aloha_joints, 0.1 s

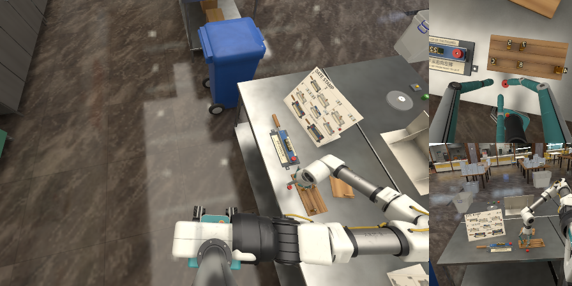R joints 8 100 -41 121 -109 55 42, 306 -446 938, 11 -10 -99, -99 10 -12, 38, tips 0 -25 199, 21 13 199, -22 13 200. Torso joints 494. Base. Camera 34 -9 1997, 42 2 -91, 4 -100 -1
[0.143, 1.750, -0.710, 2.120, -1.897, 0.958, 0.725, 0.21, 0.000, -0.025, 0.199, 0.021, 0.013, 0.199, -0.022, 0.013, 0.200, 0.494, 0.000, 0.000, 0.000]

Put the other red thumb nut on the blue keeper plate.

[0.101, 1.694, -0.719, 2.001, -1.749, 0.952, 0.174, 0.21, 0.000, -0.025, 0.199, 0.021, 0.013, 0.199, -0.022, 0.013, 0.200, 0.494, 0.000, 0.000, 0.000]
